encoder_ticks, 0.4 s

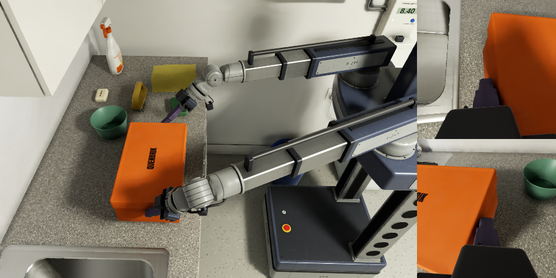R joints -15 81 114 12 -40 1, 791 67 158, 70 33 -63, 24 -94 -22, 0. L joints 25 136 127 30 -61 -28, 798 407 126, 62 -19 -76, 0 -97 24, 0. Torso joints 729. Camera 620 862 945, 1 -68 -74, -100 -2 1
1874,81,114,2185,1592,2062,0,2334,136,127,2386,1350,1727,0,729

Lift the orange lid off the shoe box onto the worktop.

1873,81,114,2186,1591,2062,0,2331,135,127,2387,1349,1729,0,682
